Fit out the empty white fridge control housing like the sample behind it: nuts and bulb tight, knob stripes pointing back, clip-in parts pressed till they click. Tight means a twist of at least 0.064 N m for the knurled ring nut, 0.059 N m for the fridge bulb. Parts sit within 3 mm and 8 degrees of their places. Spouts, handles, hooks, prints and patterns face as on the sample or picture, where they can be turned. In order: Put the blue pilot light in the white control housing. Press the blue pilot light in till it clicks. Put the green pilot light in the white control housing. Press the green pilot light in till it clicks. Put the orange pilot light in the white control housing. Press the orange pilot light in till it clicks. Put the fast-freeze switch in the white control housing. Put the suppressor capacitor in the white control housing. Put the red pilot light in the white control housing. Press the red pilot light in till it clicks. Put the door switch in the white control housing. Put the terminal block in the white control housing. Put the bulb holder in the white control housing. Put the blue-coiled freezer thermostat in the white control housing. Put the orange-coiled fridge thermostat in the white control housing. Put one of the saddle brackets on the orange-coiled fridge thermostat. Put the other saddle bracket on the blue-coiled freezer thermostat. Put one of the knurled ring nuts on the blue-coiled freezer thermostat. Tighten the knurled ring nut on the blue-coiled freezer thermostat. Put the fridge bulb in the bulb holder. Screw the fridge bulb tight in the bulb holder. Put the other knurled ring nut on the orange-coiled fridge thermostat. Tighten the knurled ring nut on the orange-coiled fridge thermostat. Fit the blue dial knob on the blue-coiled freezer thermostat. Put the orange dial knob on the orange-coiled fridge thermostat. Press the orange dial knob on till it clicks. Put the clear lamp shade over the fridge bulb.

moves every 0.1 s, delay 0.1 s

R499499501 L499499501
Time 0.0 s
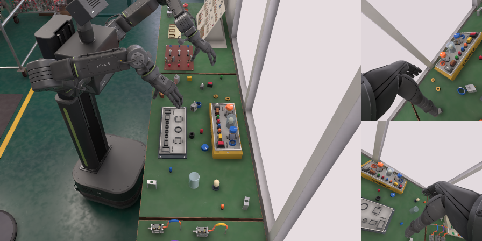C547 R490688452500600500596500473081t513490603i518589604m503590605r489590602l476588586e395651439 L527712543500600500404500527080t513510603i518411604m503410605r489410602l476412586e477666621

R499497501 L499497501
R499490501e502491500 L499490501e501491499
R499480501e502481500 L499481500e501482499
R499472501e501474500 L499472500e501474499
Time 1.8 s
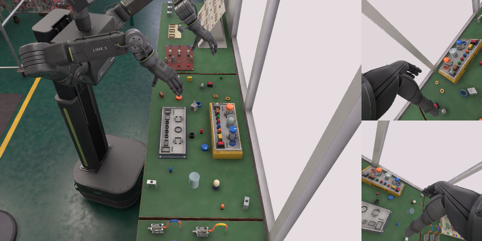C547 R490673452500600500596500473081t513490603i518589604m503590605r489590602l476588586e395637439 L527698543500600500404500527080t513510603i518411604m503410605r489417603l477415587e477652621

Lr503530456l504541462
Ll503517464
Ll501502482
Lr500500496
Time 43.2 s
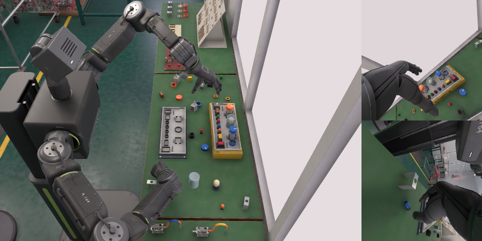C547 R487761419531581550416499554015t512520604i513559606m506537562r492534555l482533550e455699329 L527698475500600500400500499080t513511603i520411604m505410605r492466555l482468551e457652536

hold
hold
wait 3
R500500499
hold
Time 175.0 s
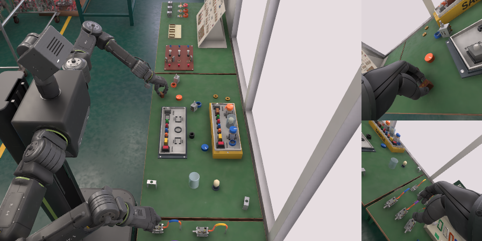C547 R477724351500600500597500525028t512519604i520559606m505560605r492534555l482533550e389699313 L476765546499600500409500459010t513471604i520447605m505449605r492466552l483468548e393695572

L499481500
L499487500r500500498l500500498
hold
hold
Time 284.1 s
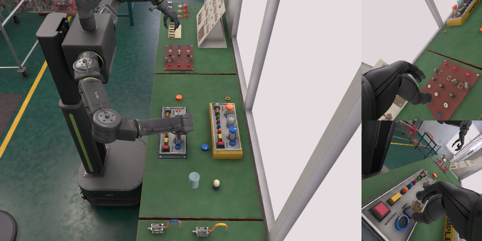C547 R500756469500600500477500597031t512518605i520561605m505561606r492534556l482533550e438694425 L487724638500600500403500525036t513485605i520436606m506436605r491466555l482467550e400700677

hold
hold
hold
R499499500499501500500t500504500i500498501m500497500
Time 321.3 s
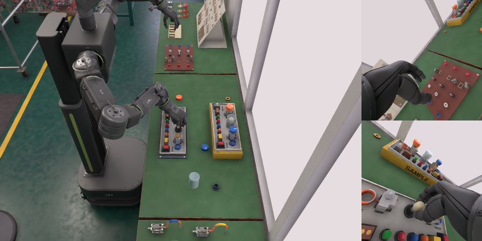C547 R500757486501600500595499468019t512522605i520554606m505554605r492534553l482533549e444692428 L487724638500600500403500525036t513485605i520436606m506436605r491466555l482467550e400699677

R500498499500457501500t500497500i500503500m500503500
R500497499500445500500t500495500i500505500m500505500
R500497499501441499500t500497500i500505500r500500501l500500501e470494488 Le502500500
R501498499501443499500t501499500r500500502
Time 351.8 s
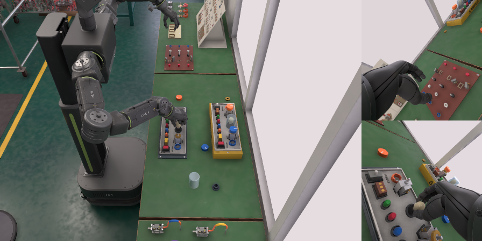C547 R499758486499600501589500545018t513523605i520553606m505555606r492534556l482532550e431691422 L487724638500600500403500525036t513485605i520436606m506436605r491466555l482467550e400699677

R499500500500513500500t502516496i499494498m500491497l501500498
R499499500500516500500r500500497
R499499499500517500500t503515496l501500498
R499499499500517500500t503515495m499491496r500500498l500500498
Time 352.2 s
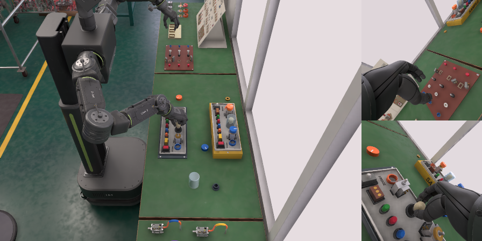C547 R499758486500600500595500531016t512525605i520552605m506555606r492534553l483533548e432692422 L487724638500600500403500525036t513485605i520436606m506436605r491466555l482467550e400699677

R500499499500516500500m499490496r500500498l500500498
R500499499500513500500t505517495i498493498m499489496r500500498l500500498e509498502
R499499499500509500500t505519493i498492497m500489495r500500498
R499499499500507500500t506520493m500489495r500500498l500501498
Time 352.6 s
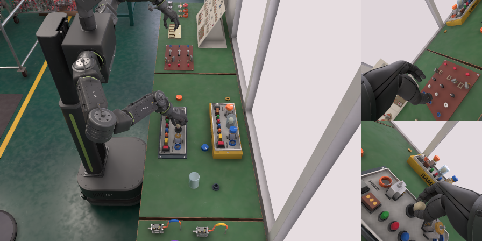C547 R499758486500600501599500514015t511525604i520552605m505554606r492533551l482533546e434692423 L487724638500600500403500525036t513485605i520436606m506436605r491466555l482467550e400699677

R499500499500500500500r500500498
Rr500501498
R499499499l500501499
hold
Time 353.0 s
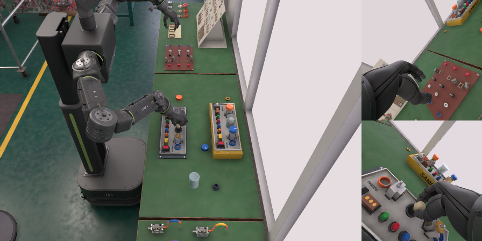C547 R499758486500600501599500512015t511525604i520552605m506554606r492534549l482534544e435692423 L487724638500600500403500525036t513485605i520436606m506436605r491466555l482467550e400699677

hold
Rt506519493r499501499
Rt503509498i499496499m499495498
Rt500499500i500501500m500500501r500499500
Rm500501500r501499501
Rt500499500i500502500m500502500
Rt500498500i500502500m500502499
Rt500497500i500503500m500503500
Rt501494500i500506500m500505500r499500503l500499503
Rm500504500
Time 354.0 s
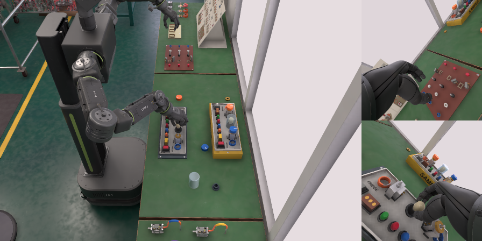C547 R499758486500600501599500512022t511522605i521556605m505558606r493534549l482535543e435692423 L487724638500600500403500525036t513485605i520436606m506436605r491466555l482467550e400699677

Rt501497500r500499503
Ri499501500r500500502l501498503
Rr500500502
Rr500500502
Rl500500501
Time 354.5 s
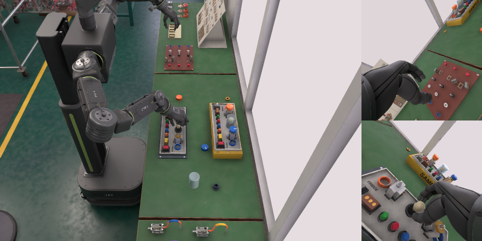C547 R499758486500600501599500512031t512517605i520561605m506561606r492534553l483532548e435692423 L487724638500600500403500525036t513485605i520436606m506436605r491466555l482467550e400699677

R499499500r500500502
hold
Rl500501501
R499493500
R499484500
R499475500
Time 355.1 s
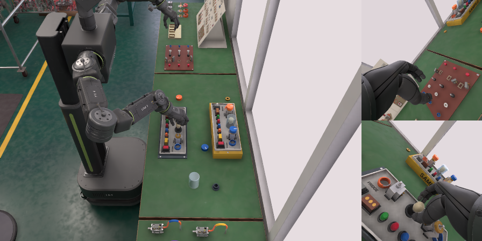C547 R499757486500600501599500512031t512517605i520561605m506561606r492533555l482533550e434691423 L487724638500600500403500525036t513485605i520436606m506436605r491466555l482467550e400699677

R499471499
R499476500
R499486500
hold
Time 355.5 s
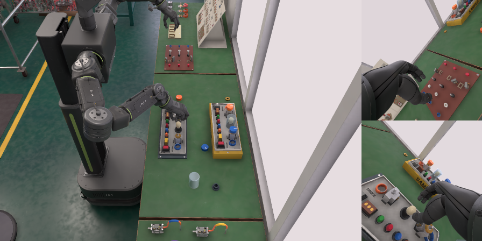C547 R499748486500600501599500513031t512517605i520561605m506561606r492533555l482533550e432689423 L487724638500600500403500525036t513485605i520436606m506436605r491466555l482467550e400699677

hold
hold
B500501500
B500510500
B500525500
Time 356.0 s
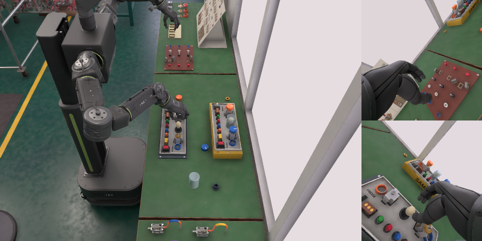C547 R499747486500600501599500513031t512517605i520561605m506561606r492533555l482533550e432689423 L487724638500600500403500525036t513485605i520436606m506436605r491466555l482467550e400699677

B500539500
B500547501
B500549501
B501542501
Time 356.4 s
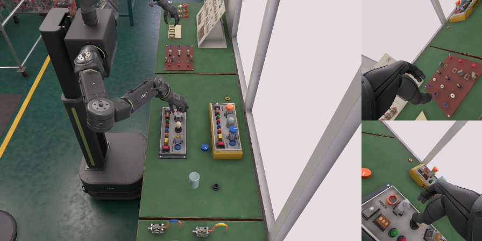C547 R499748501500600501599500513031t512517605i520561605m506561606r492533555l482533550e433689438 L487724653500600500403500525036t513485605i520436606m506436605r491466555l482467550e399699691

B501529500
B500513500
hold
hold
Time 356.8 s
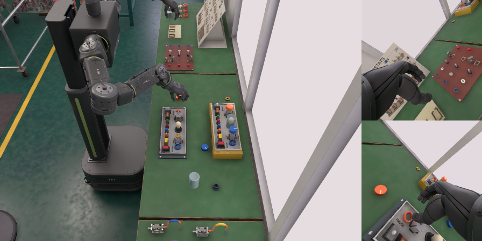C547 R500747516500600500599500513031t512517605i520561605m506561606r492533555l482533550e432689451 L487724668500600500403500525036t513485605i520436606m506436605r491466555l482467550e400699705

hold
hold
hold
hold
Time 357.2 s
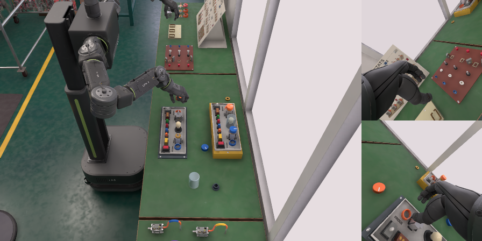C547 R499748514500600501599500513031t512517605i520561605m506561606r492533555l482533550e432689450 L486724666500600500403500525036t513485605i520436606m506436605r491466555l482467550e399699705

hold
hold
R508492503500499500500t501497500i500504500m500503500
R519485508500498500500
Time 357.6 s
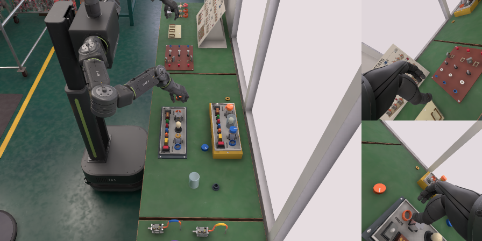C547 R499747514500600501599500513031t512517605i520561605m506561606r492533555l482533550e432689451 L486724666500600500403500525036t513485605i520436606m506436605r491466555l482467550e399699705

R535484516500497500500
R547489520500496500500t500498500
R554494524500495499500
R557498525500495499500e548490532
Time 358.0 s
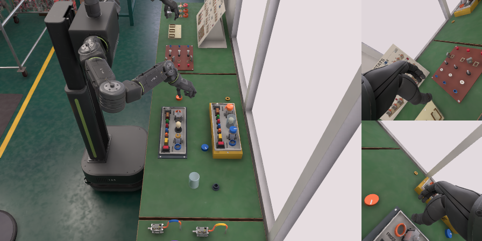C547 R510743519499600500599501516037t513515605i520564605m506564606r492533555l482533550e442686455 L486724666500600500403500525036t513485605i520436606m506436605r491466555l482467550e399699705

R558500525500495499500
R558502525500494499500
R558505524500494499500
R557508524500494499500
